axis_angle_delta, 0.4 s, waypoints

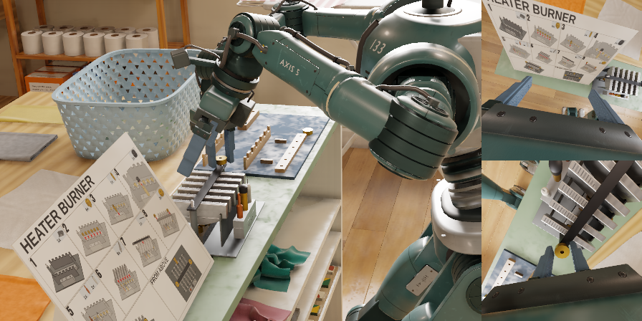R 453 -91 111, 0 0 -100, 74 67 0, 32. L 386 336 312, 47 -3 -88, -7 -100 -1, 110. Base. Camera 88 1441 792, 19 -90 -40, -98 -18 -5

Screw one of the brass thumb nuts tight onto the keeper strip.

right position: 0.0 0.0 0.1; rotation: 0.01 0.00 1.00 51.9
left position: 0.0 0.0 0.0
